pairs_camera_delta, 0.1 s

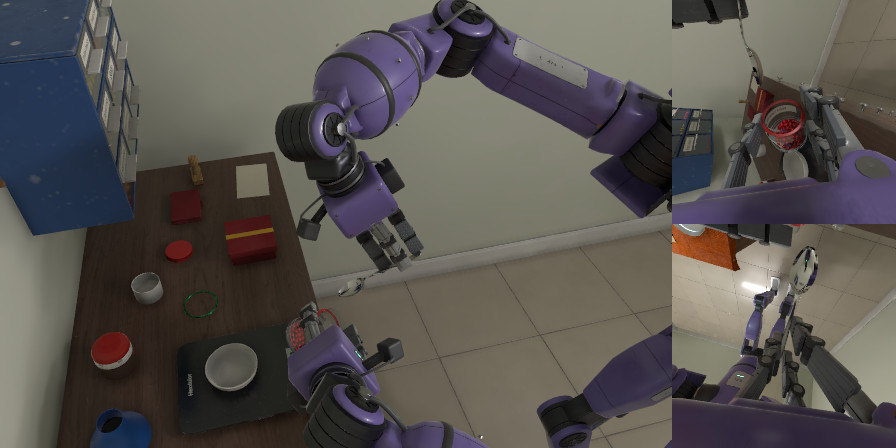R 93 47 786, 49 63 60, -23 -57 79, 7. L -19 158 798, -11 -22 97, 58 77 25, 56. Camera 1662, -1 -73 -68

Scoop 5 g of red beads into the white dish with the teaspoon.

R: position x=+23 y=+13 z=-43 rotation rx=-0.4 ry=+11.0 rz=+4.7 grip=-7 | L: position x=+0 y=+0 z=+0 rotation rx=+0.0 ry=-0.1 rz=+0.0 grip=-11
